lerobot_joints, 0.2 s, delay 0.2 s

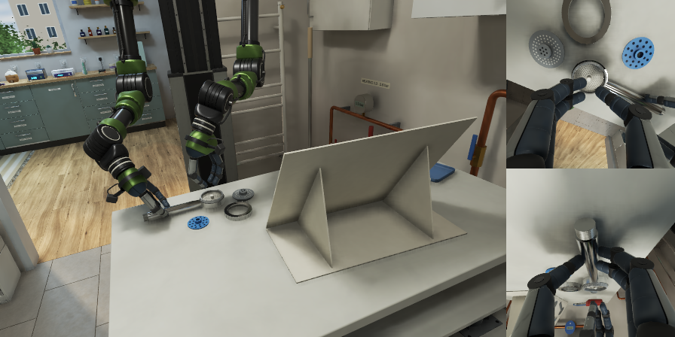R joints 11 6 78 42 -56 156, 541 -186 23, -6 47 -88, -99 -14 -1, 16, tips 0 -17 145, 12 17 146, -12 14 145. L joints -28 12 84 21 -63 144, 521 -51 75, -1 2 -100, 50 -86 -3, 13, tips 0 15 145, 12 -14 147, -12 -15 146. Torso joints 781. Base. Camera 1327 -82 480, -89 18 -43, 23 97 -8
{"right_j1.pos": 11.2, "right_j2.pos": 5.7, "right_j3.pos": 78.3, "right_j4.pos": 42.0, "right_j5.pos": -56.1, "right_j6.pos": 155.5, "right_grip.pos": 13, "right_thumb_x.pos": 0.0, "right_thumb_y.pos": -17.3, "right_thumb_z.pos": 144.9, "right_index_x.pos": 11.5, "right_index_y.pos": 17.3, "right_index_z.pos": 146.1, "right_middle_x.pos": -11.5, "right_middle_y.pos": 14.0, "right_middle_z.pos": 145.3, "left_j1.pos": -27.9, "left_j2.pos": 12.1, "left_j3.pos": 83.6, "left_j4.pos": 21.5, "left_j5.pos": -63.2, "left_j6.pos": 144.0, "left_grip.pos": 10, "left_thumb_x.pos": 0.0, "left_thumb_y.pos": 15.4, "left_thumb_z.pos": 145.1, "left_index_x.pos": 11.5, "left_index_y.pos": -14.2, "left_index_z.pos": 146.5, "left_middle_x.pos": -11.5, "left_middle_y.pos": -14.6, "left_middle_z.pos": 146.1, "t1.pos": 781.3, "forward.pos": 0.0, "left.pos": 0.0, "turn_left.pos": 0.0}

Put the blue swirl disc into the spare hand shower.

{"right_j1.pos": 11.1, "right_j2.pos": 5.7, "right_j3.pos": 78.2, "right_j4.pos": 41.9, "right_j5.pos": -56.0, "right_j6.pos": 155.5, "right_grip.pos": 1, "right_thumb_x.pos": 0.0, "right_thumb_y.pos": -3.7, "right_thumb_z.pos": 139.9, "right_index_x.pos": 11.5, "right_index_y.pos": 3.3, "right_index_z.pos": 140.1, "right_middle_x.pos": -11.5, "right_middle_y.pos": 7.0, "right_middle_z.pos": 142.3, "left_j1.pos": -28.0, "left_j2.pos": 12.2, "left_j3.pos": 84.4, "left_j4.pos": 21.3, "left_j5.pos": -64.1, "left_j6.pos": 144.4, "left_grip.pos": 11, "left_thumb_x.pos": 0.0, "left_thumb_y.pos": 16.9, "left_thumb_z.pos": 145.6, "left_index_x.pos": 11.5, "left_index_y.pos": -15.7, "left_index_z.pos": 147.0, "left_middle_x.pos": -11.5, "left_middle_y.pos": -15.6, "left_middle_z.pos": 146.5, "t1.pos": 781.2, "forward.pos": 0.0, "left.pos": 0.1, "turn_left.pos": 0.0}
